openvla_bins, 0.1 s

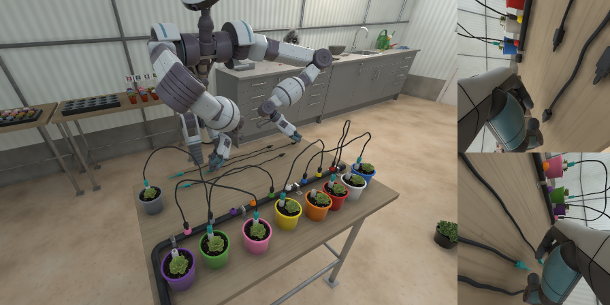R -97 64 1013, -69 65 32, 12 54 -83, 18, tips 24 32 133, 25 86 135, 9 55 93. L 391 -81 1213, 64 40 65, -46 -47 75, 10, tips 24 -37 133, 26 -80 135, 8 -54 93. Base. Camera 637, -3 -84 -54

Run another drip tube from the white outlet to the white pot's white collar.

128 128 128 128 128 128 38 128 128 128 128 128 128 128 128 128 128 128 128 128 128 128 22 128 128 128 128 128 128 128 128 128 128 128 128
